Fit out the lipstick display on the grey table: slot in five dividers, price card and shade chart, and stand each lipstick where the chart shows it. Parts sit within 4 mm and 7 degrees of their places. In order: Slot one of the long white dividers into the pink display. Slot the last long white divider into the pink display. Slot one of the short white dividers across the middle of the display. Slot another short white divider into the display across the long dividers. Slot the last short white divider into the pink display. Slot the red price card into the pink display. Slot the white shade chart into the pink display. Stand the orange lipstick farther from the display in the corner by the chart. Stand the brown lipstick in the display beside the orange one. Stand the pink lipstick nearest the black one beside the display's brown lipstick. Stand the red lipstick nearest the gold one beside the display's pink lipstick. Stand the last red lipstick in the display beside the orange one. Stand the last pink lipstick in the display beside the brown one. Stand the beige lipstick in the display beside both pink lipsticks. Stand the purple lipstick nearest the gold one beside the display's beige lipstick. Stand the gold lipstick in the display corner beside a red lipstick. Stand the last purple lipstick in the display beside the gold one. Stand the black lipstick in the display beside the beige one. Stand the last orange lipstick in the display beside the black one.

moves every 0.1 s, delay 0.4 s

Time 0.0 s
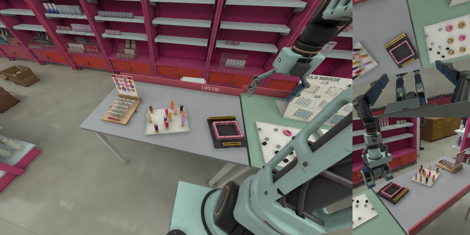C550 R596585346500600500598500478138e552503271

hold
B500501500
B500503500
B501507500
B502511500
B502514500
B502517500
B503521500
B503524500
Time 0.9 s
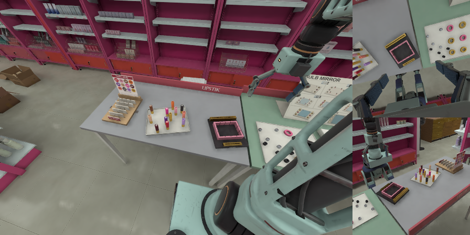C550 R596585346499600500598501478138e551503272

B504526500
B504528500
B504531500
B504532500
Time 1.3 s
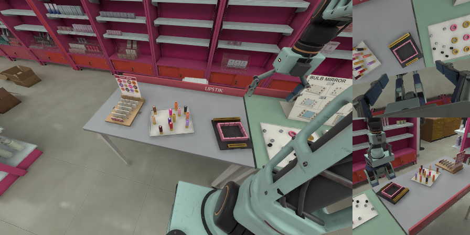C550 R596585346499600500598501478138e550503272

B505535500
B505536500
B505537500
B505537500
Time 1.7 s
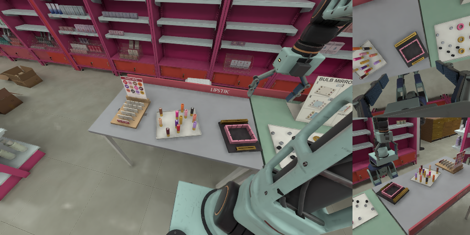C550 R596585346499600500598500478138e552503271

B505538500
B505538500
B505538500
B505538500
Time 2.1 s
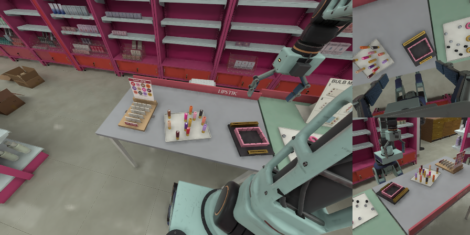C550 R596585346499600500598500478138e552503271

B505537500
B505535500
B505535500
B504533500
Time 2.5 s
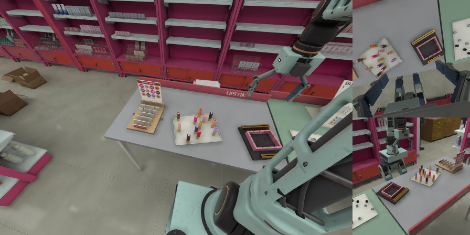C550 R596585346499600500598500478138e552503271

B504530500
B504528500
B504526500
B503524500
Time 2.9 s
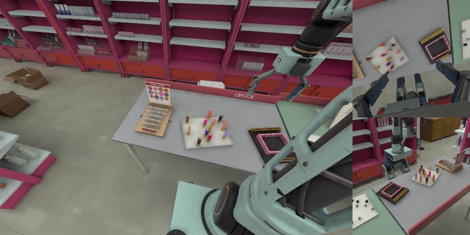C550 R596585346500600500598500478138e550503272

B502520500
B502517500
B502514500
B502510500
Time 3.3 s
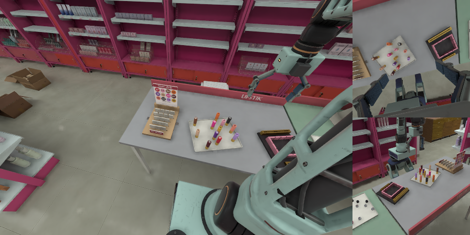C550 R596585346500600500598500478138e552503271

B501507500
hold
hold
hold
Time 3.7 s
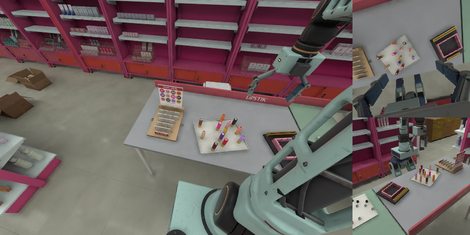C550 R596585346500600500598500478138e552503271

hold
hold
R491504503500496500460
R481509507500492500460
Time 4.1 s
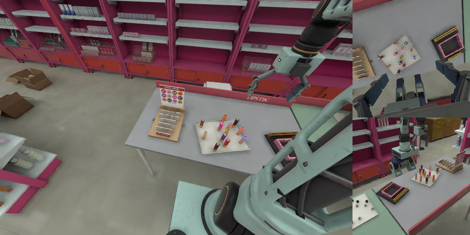C550 R596585346500600500598500478138e552503271

R469515511500488500460
R461519514500484500460
R456522516500482500460
R454522516500481500460
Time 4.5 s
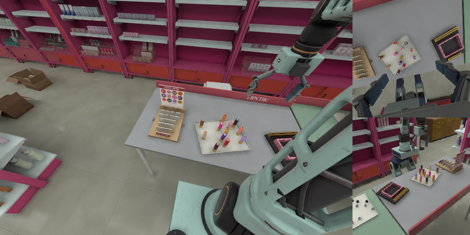C550 R593586347499600500598501482135e551503271

R453523516500481500460
R454523516501481500460
R454523516501481501460
R455522516500482501470
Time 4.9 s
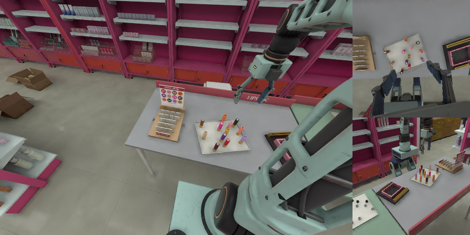C550 R576595353500600499600500506082e549503273

R454522516500481500500
R454522517501481500500
R455522516501482500500
R455522516500482501500
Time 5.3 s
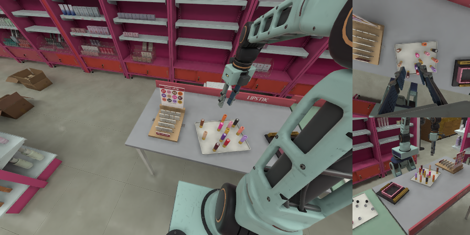C550 R556605360500600500594500534024e547505280

R454523516500481501500
R455522516501481500500
R454522515501481500500
R454522516501482500500
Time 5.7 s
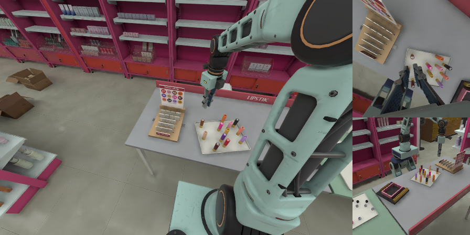C550 R538614366501600500582500557016e546507287

R455523516500482501500
R455523516500481501500
R456525516501482500500
R458527514501483500500
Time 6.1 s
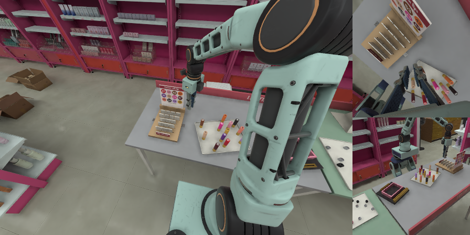C550 R516625374501600500560500580016e540516302

R468527511501487500500
R480525508501491501500
R490519504
R497512501
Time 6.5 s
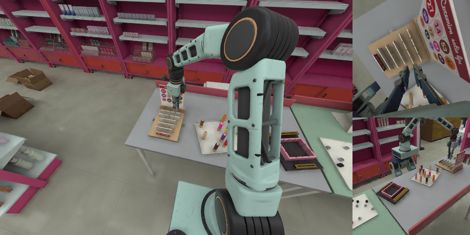C550 R498634381500600499538500592016e535524312

R500505500501500500500
hold
R500499500500500500500
hold
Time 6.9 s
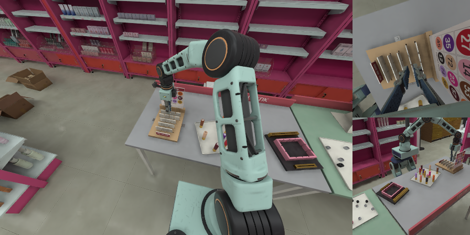C550 R488645384500600500524500597016e530532320

R500501500
R500507500
R501513500
R501518499
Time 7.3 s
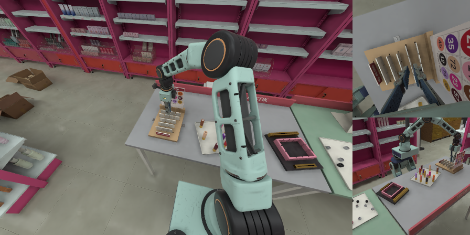C550 R488646384500600500524500597016e530532320

R501520499
R500518499
R500514499
R500508500
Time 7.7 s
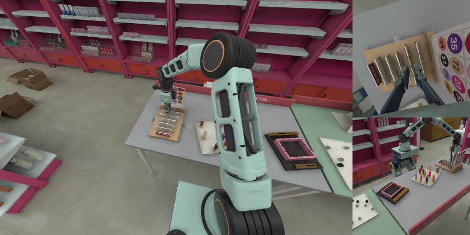C550 R488650384500600500524500597016e529534322

hold
hold
R500499500500500500484
hold
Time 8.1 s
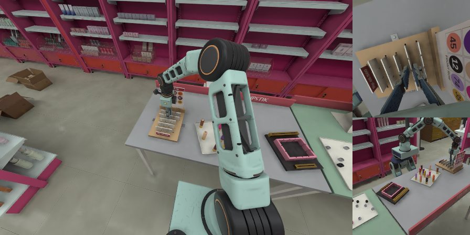C550 R488657384500600500524500597016e529537324

hold
hold
hold
hold
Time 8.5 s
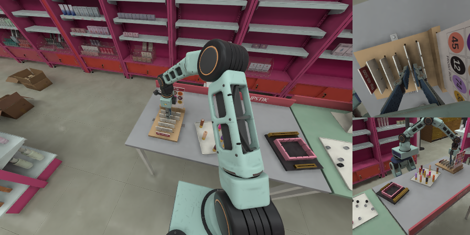C550 R488657384500600500524500597010e529537324

hold
hold
R500492500
R501481500
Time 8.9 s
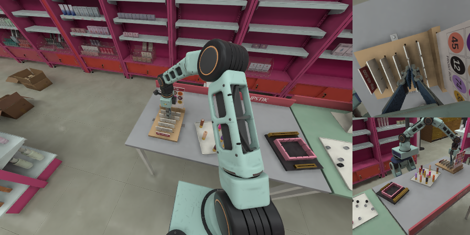C550 R488657384500600500524500597002e529537324

R503468499
R506460498
R516459495500499500500
R529463491499498500500
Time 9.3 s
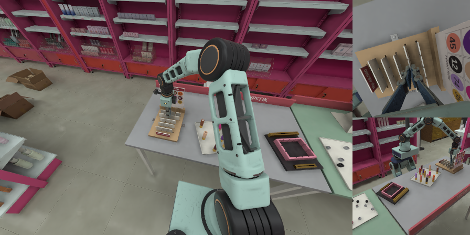C550 R488655384500600500524500597002e529536323

R541476487499498500500
R548488486499498500500
R551497485499498500500
R552500485499498500500
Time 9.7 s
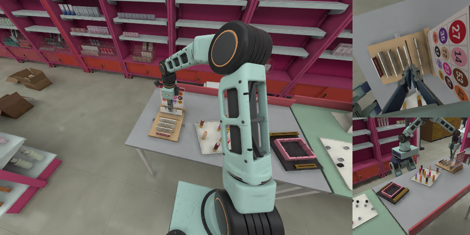C550 R494638382500600501523499597002e533528316

R551500484500497500500
R550499484500497499500
R551500484499498499500
R551500485499498499500
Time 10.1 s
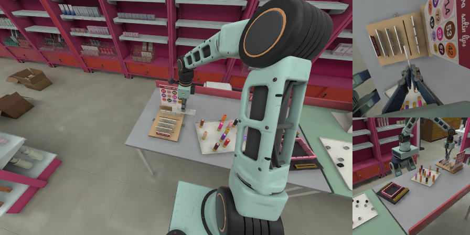C550 R517633375499600500520500598002e546518305

R551500485500498500500
R550500485500498500500
R551500485500497499500
R552500484499497499500
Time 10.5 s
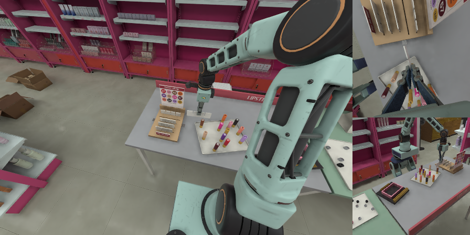C550 R537633369500600500516500599002e552514298

R551500484499498499500
R551500484500498499500
R552500484500498500500e519501488
R551500485500498500500e520502489
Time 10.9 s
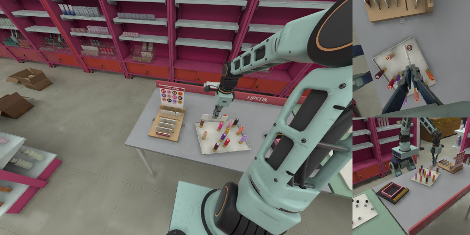C550 R559633362500600501512499599002e559512291

R551500485500497499500
R551500484499497499500
R550500484499498499500
R551500485500498500500
